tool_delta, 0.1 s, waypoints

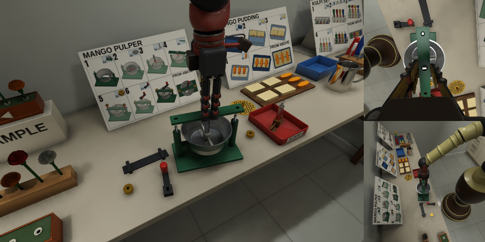R 45 326 419, -1 100 1, -20 -1 98, 31. Base. Camera 506, -5 65 75, 100 7 0

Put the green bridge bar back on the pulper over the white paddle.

R502500512500500500490 B500500500
